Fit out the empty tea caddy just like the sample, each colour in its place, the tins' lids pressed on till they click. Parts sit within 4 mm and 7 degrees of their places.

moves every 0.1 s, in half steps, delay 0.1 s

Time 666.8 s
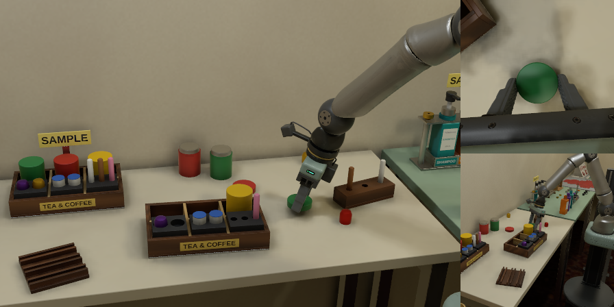C526 R540684567474596510537500593056e606568515

R429458564
R430458566
R427458566
R428458567
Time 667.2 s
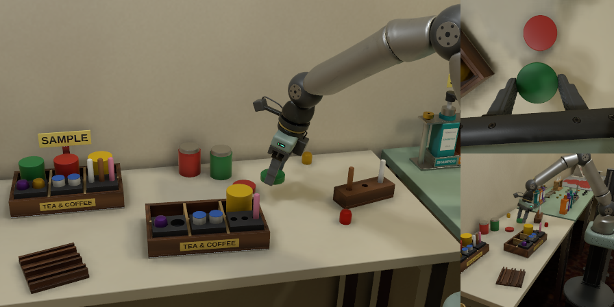C526 R525675582475596510537500593056e599574522

R428458567
R427458566
R427458566
R429462565
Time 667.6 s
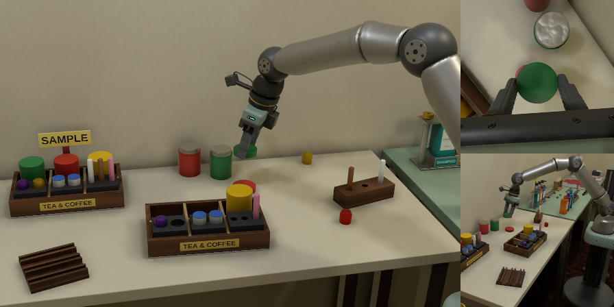C526 R509666596475596510537500593056e589584530

R440486556
R454510545
R473528527
R490534510
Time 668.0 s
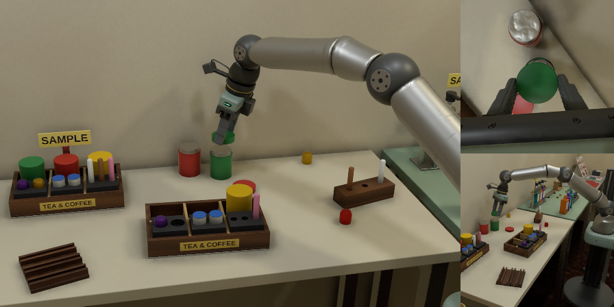C526 R497665607475596510537500593056e577600538

R498520501
hold
hold
R500508500
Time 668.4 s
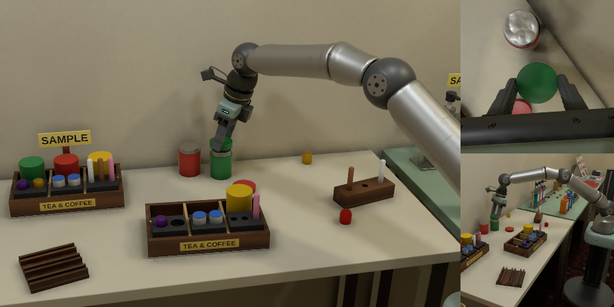C526 R496668608474596510537500593056e576603539

R500516500
R500520500
R502520499
R500520500
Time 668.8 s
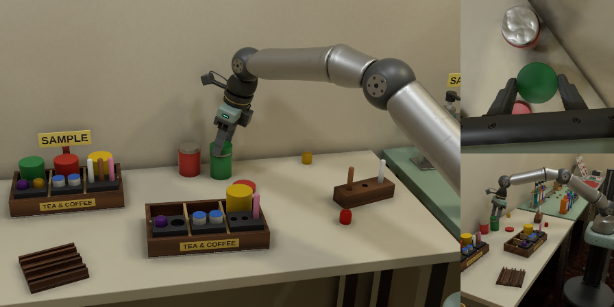C526 R496672608474596510537500593056e576604539

R501518502
R500524500
R500530500
hold
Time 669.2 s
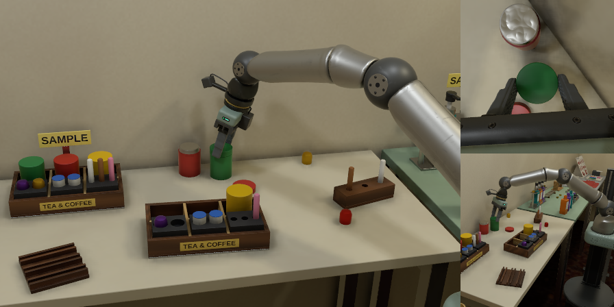C526 R496673608473596511537499593057e576603540

hold
hold
R500508500
R500502500499500498510
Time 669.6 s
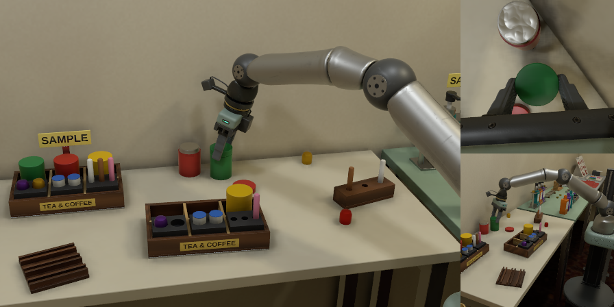C526 R496675608474596511537500593056e576604540

R500500500499500498509
hold
hold
R500496500
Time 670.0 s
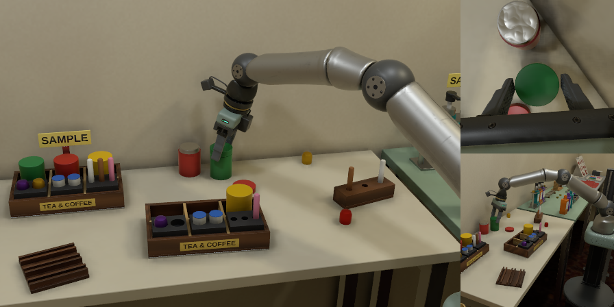C526 R496675608474596510537500593065e576604540

R500480500
R500464500
R492470503
R484486505
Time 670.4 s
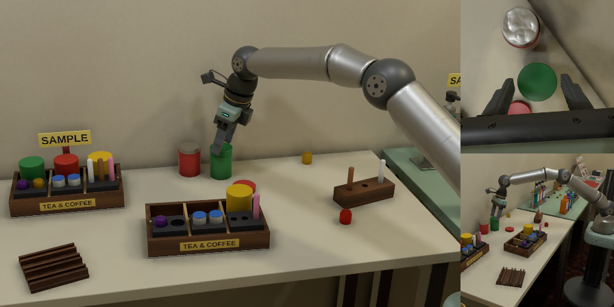C526 R496669608474596510537500593065e576604539

R485498504
hold
hold
R501500502500500500461
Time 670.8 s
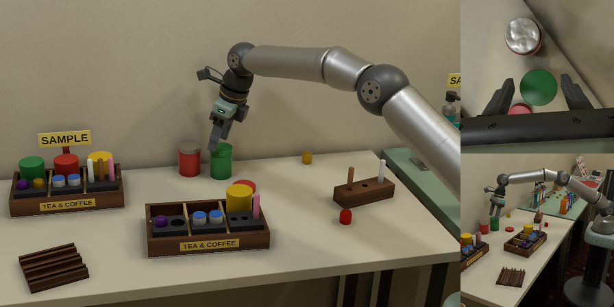C526 R494669608474596510537500593065e574607540

hold
hold
hold
hold
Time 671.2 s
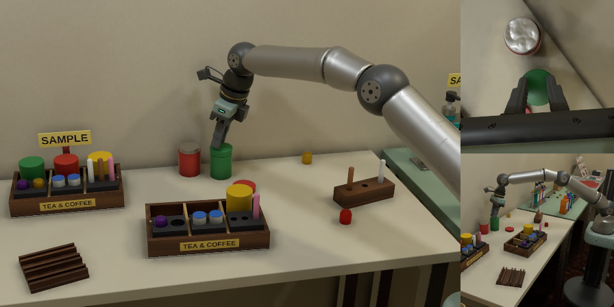C526 R494669609474596510537500593026e574607540

R500506500
R500514500
R500516500
R500520500
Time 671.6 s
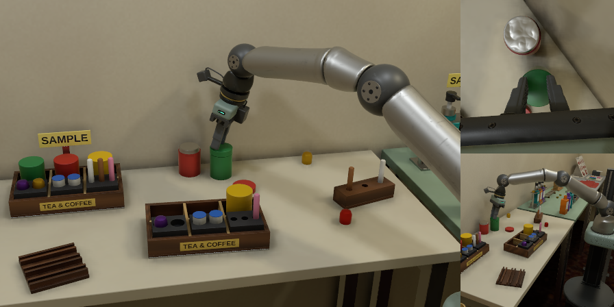C526 R494669609474596510537500593026e574607540

R500526500
R500532500
hold
hold
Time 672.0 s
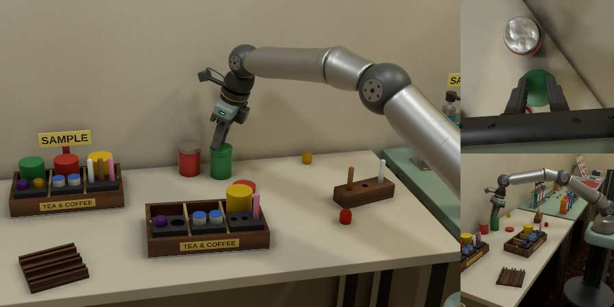C526 R494669609473596511537500593026e574606540

R500520500
R500510500
R500502500
R500494500499500498540
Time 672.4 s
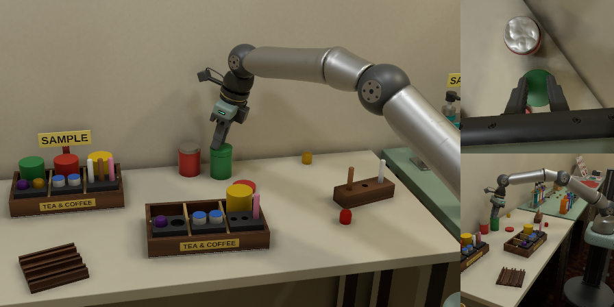C526 R494669609474596510537500593026e574607540

R500494500500500500540
R500496500500500500540
hold
R502500499
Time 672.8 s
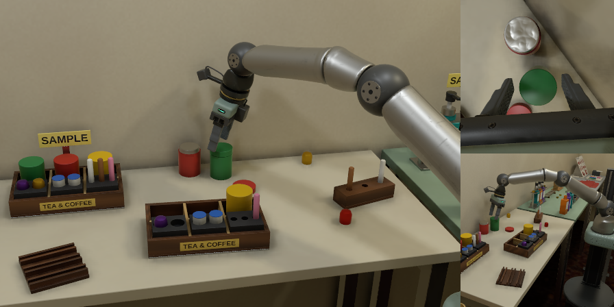C526 R494669609475596510537500593067e574607540

R509500495
R516502495
R512512496
R503524498
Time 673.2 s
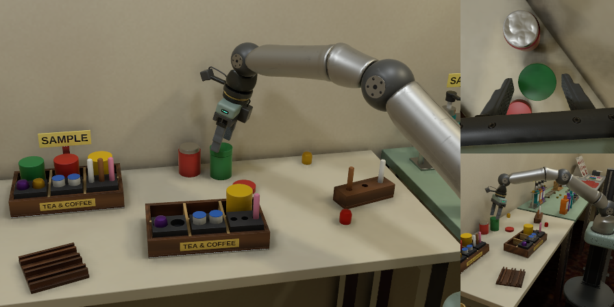C526 R496669608475596510537500593067e576604539

R500526500
R500522500
R500512500
R500506500
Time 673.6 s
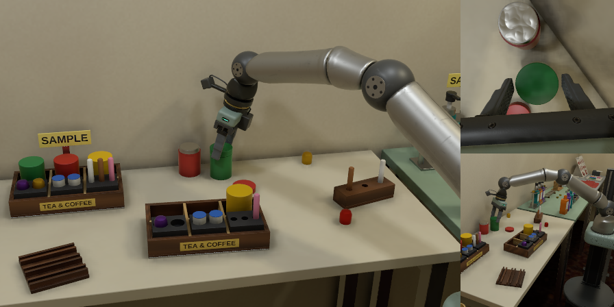C526 R496674608475596510537500593067e576604540

hold
R500500500500500500479
hold
hold
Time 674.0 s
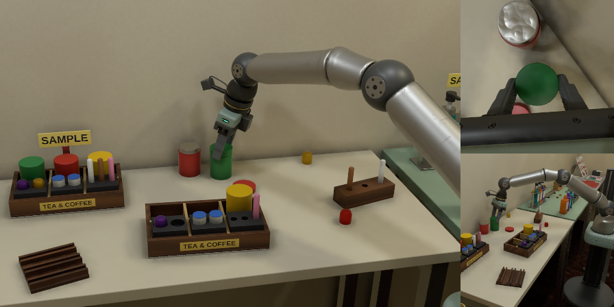C526 R496674608475596510537500593056e576604540

hold
hold
hold
R493486485
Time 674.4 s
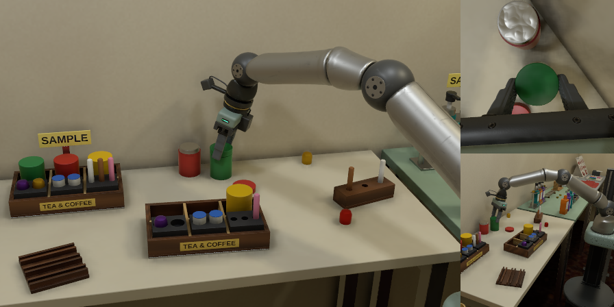C526 R496674608475596510537500593056e576604540

R484474464
R473468437
R464470419
R458468408e495460455
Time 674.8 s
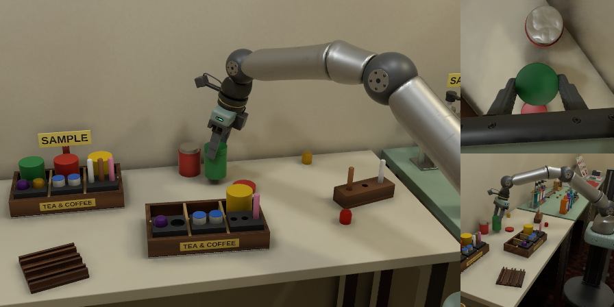C526 R492669598475596510537500593056e575599535

R458468406
R459468407
R458468406
R458470406
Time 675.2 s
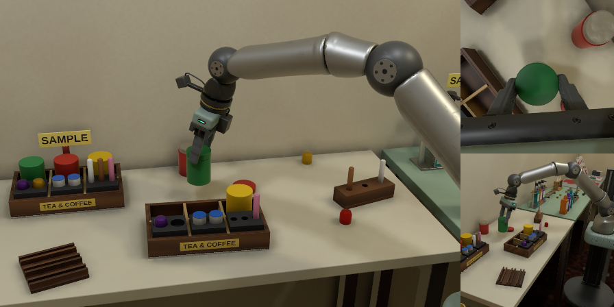C526 R482662577475596510537500593056e573591525

R458470406
R458468406
R461472409
R465494421
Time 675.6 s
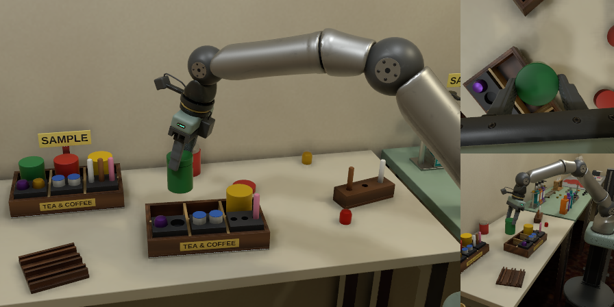C526 R473655556475596510537500593056e570586514

R471518438
R484534467
R496536488
R499524498
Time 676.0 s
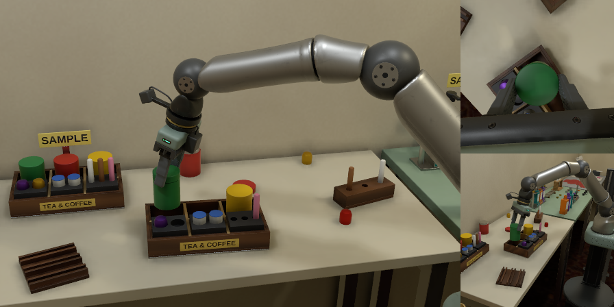C526 R468660545475596510537500593056e567586508

hold
hold
hold
R501512502
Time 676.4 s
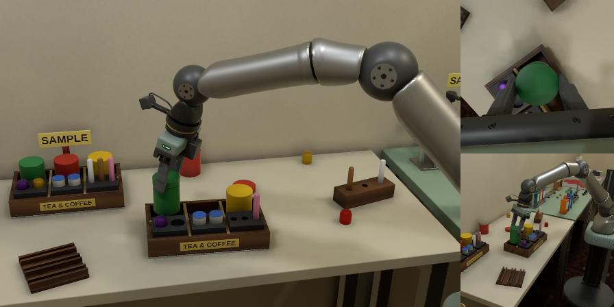C526 R468662544475596510537500593056e566587508

R500526503
R500538503
R500542500
R500536500
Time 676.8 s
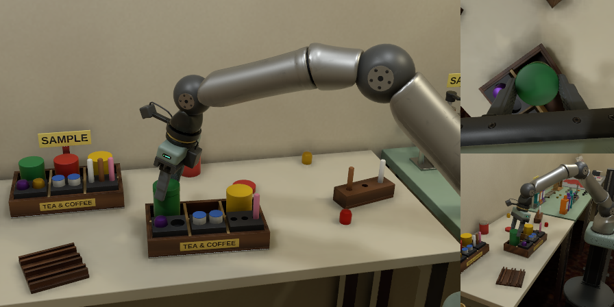C526 R468668545474596510537500593056e565588509

R500524500
R500510500
hold
hold
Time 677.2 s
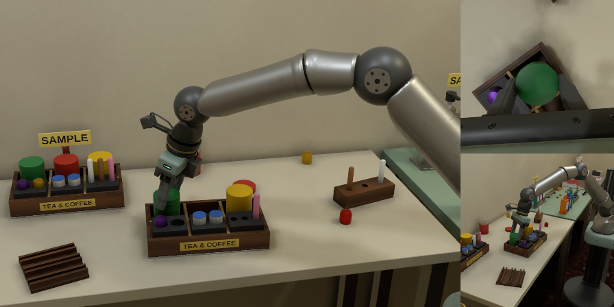C526 R468672545475596510537500593056e564589510

R500502500500500500510
R500502500500500500509
hold
hold
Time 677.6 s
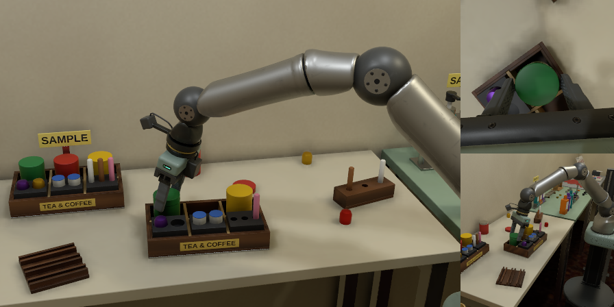C526 R468673545475596510537500593065e564589510

hold
hold
R500492500
R502484499500500500481
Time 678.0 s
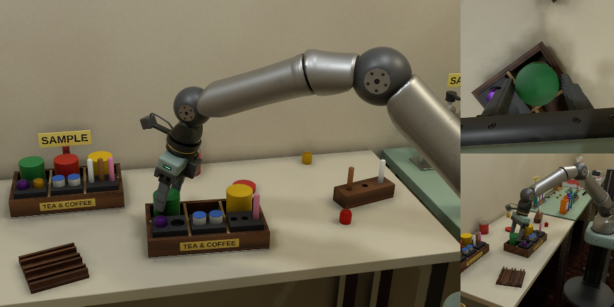C526 R468673545475596510537500593065e564589510

R502488499
hold
hold
R500498500
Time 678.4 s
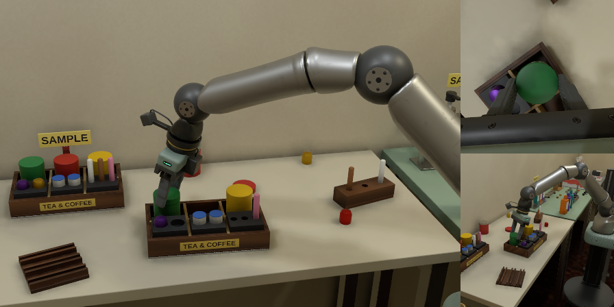C526 R468671545475596510537500593056e565589509

R500492500
R500486500
R500484500
R500486500
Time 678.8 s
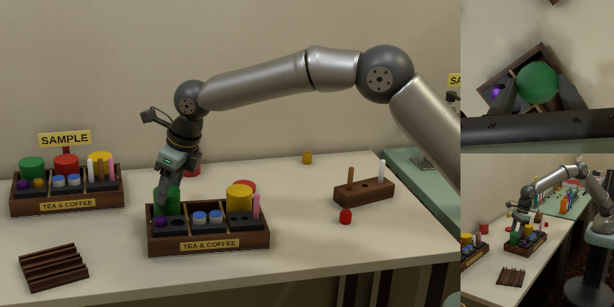C526 R468669545475596510537500593056e565588509

R500492500
hold
hold
R500508500
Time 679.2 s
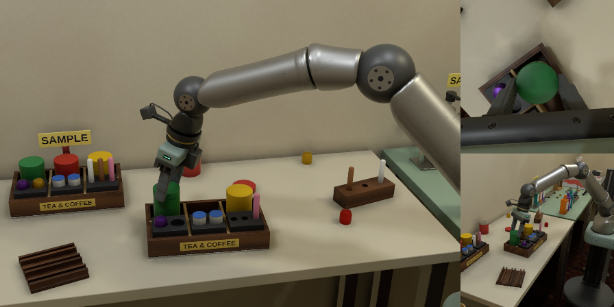C526 R468667545475596510537500593056e565588509

R500518500
R500518500
R500512500
hold
